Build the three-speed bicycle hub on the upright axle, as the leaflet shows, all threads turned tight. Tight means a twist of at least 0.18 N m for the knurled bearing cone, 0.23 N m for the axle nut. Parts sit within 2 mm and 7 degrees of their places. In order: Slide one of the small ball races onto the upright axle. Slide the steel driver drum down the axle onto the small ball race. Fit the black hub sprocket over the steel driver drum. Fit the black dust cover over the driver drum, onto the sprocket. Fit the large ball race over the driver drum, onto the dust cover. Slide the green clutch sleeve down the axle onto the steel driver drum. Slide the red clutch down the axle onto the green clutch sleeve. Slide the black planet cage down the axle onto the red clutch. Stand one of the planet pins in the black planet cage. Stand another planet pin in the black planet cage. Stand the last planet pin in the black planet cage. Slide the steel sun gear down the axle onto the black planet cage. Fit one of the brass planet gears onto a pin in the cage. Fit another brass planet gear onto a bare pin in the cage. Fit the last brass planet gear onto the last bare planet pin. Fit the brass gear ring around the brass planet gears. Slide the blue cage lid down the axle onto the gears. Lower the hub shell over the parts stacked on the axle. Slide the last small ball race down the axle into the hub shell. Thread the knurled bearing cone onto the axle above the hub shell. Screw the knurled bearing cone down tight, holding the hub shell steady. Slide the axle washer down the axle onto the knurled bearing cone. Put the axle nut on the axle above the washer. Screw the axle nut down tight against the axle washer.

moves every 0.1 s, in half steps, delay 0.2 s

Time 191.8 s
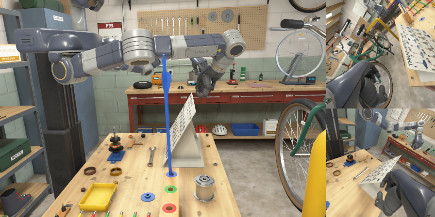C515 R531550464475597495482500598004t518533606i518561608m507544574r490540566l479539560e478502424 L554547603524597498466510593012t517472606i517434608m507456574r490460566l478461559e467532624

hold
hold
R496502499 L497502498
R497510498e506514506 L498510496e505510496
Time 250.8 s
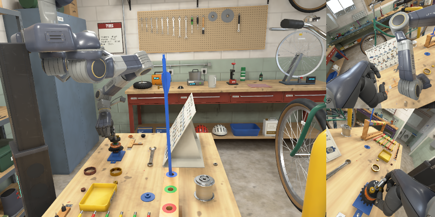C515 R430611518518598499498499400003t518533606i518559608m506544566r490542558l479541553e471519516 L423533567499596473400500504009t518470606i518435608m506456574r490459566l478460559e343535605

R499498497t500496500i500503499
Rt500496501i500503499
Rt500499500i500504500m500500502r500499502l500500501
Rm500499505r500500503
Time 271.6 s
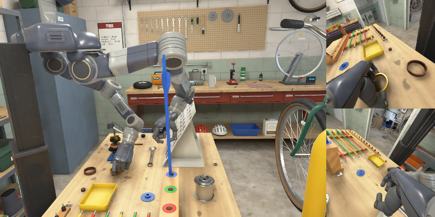C515 R497599471507597475404500472009t518530606i518565608m506544574r490540566l478539559e503505437 L440633478470595503508500600030t515485609i516423608m506456565r490459557l479459552e423556563

L501430537500512500500m500499498r500499499l500499499e510454531
L505422547500514500500
L504418551501514503500
L504420558501514503500t501490498r499498499
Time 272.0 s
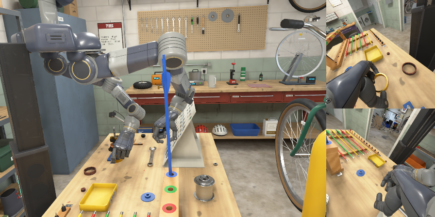C515 R497599471507597475404500472009t518530606i518565608m506544574r490540566l478539559e503505437 L441620485470595504515500599030t515485610i516423608m506456563r490458556l478458551e424549568

L502426564500514500500e489458541
L501434570500512500500e486456542
L498440574502512501500
L495450569502510501500
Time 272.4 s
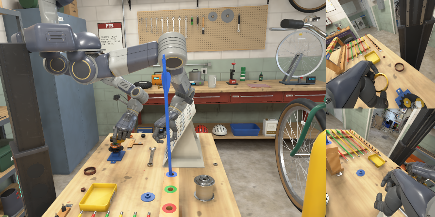C515 R497599471507597475404500472009t518530606i518565608m506544574r490540566l478539559e503505437 L442603498471595507526500597031t515485609i516423608m506455562r490457556l478458551e422540578

L494462559500508500500
L493476543
L494484527502504501500
L497492512
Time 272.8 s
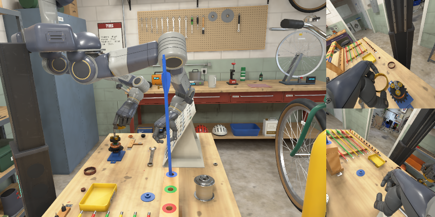C515 R497599471507597475404500472009t518530606i518565608m506544574r490540566l478539559e503505437 L441593513472595509532500595031t515485609i516423608m506455562r490457556l478458551e416534587

hold
hold
L496500499
L494500501
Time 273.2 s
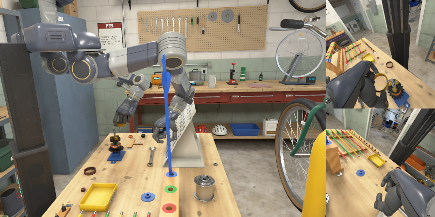C515 R497599471507597475404500472009t518530606i518565608m506544574r490540566l478539559e503505437 L441592515471595510533500594031t515485609i516423608m506455562r490457556l478458551e416533588

L488500504e497494505
L478500507
L469500510503500499500
L462502513504500501500
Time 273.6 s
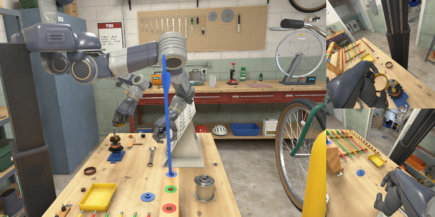C515 R497599471507597475404500472009t518530606i518565608m506544574r490540566l478539559e503505437 L439592516471595511533500594031t515485609i516423608m506455562r490457556l478458551e415532589

L466506511504500501500
L476512508
L488524504
L493538503e499512497
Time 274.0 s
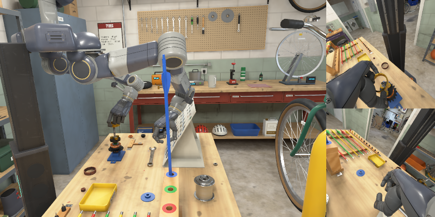C515 R497599471507597475404500472009t518530606i518565608m506544574r490540566l478539559e503505437 L433593518471595513533497594031t515485609i516423608m506455562r490457556l478458551e412532592

L496548502
L499550502
L497538501
L497524501
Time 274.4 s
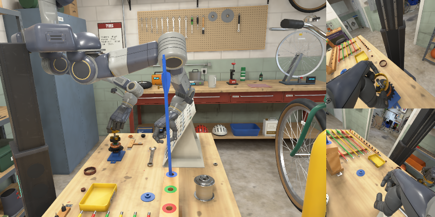C515 R497599471507597475404500472009t518530606i518565608m506544574r490540566l478539559e503505437 L433604519471595513533497594031t515485609i516423608m506455562r490457556l478458551e411537591

L498514499501500498500
L497506498
L497502498
L497504498
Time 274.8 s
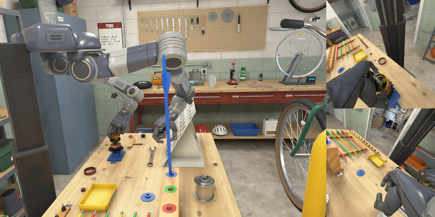C515 R497599471507597475404500472009t518530606i518565608m506544574r490540566l478539559e503505437 L433608518471595514533497594031t515485609i516423608m506455562r490457556l478458551e411539590

L498506499
L497506501
L496504502
hold
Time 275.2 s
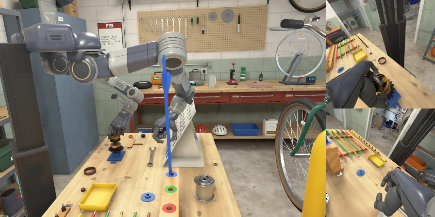C515 R497599471507597475404500472009t518530606i518565608m506544574r490540566l478539559e503505437 L433609518471595514533497594031t515485609i516423608m506455562r490457556l478458551e411540590

hold
hold
L497502501
L497506501t501493499i501507499
